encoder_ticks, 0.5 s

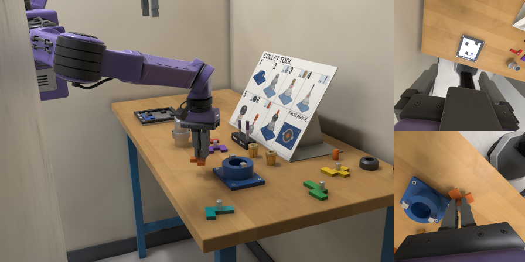R joints 94 88 70 111 -70 -89 8, 415 -434 929, 0 0 -100, -67 74 -1, 12. L joints 158 6 8 75 22 -100 37, 541 239 1273, 0 0 -100, 0 -100 0, 94. Torso joints 819. Base. Camera -38 -1352 1333, 41 85 -32, 90 -44 -4
3115,3053,2846,3314,1253,1034,2136,12,3843,2113,2138,2903,2304,907,2471,94,819,0,0,2048

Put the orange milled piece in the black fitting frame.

3111,2749,2889,3188,1323,1006,2497,0,3845,2114,2138,2906,2303,908,2471,94,819,0,0,2048
